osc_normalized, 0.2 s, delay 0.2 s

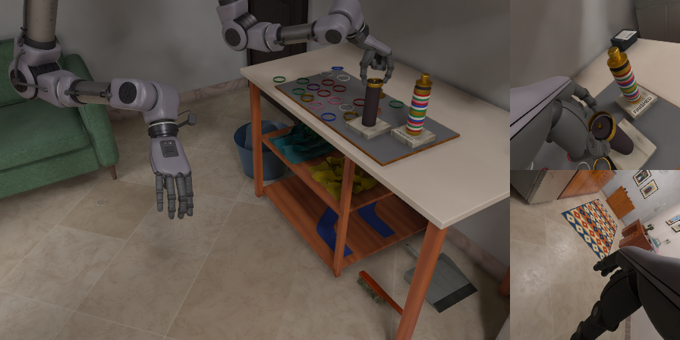R 299 -289 766, -8 -23 -97, 89 -46 3, 96, tips 15 -12 123, 26 105 124, 5 106 125, -16 106 122, -40 102 103. L 519 357 840, 5 -6 -100, -66 -75 1, 29, tips 14 -16 124, 23 -75 125, 5 -44 67, -12 -41 60, -27 -39 54. Base. Camera 855 -779 1363, -45 66 -59, 84 54 -4

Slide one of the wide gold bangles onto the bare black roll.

[0.000, 0.000, 0.000, 0.000, 0.000, 0.000, -1.00, 0.000, 0.000, 0.000, 0.000, 0.000, 0.000, 0.000, 0.000, 0.000, 0.000, 0.000, 0.000, 0.000, 0.000, 0.000, -0.005, 0.001, -0.052, -0.157, -0.144, 0.011, 0.71, 0.000, 0.000, 0.000, 0.000, 0.000, 0.000, 0.000, 0.000, 0.000, 0.000, 0.000, 0.000, 0.000, 0.000, 0.000, 0.000, 0.000, 0.000]
